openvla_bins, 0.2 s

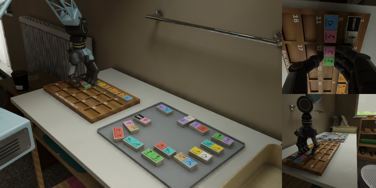R -289 -64 1392, 2 89 46, 73 -33 60, 36, tips 0 -30 175, 30 29 178, 0 29 178, -30 29 178. Camera 1365, 1 -90 -44

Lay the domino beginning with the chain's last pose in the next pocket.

128 128 128 128 128 128 64 128 127 128 128 128 128 128 128 128 128 128 128
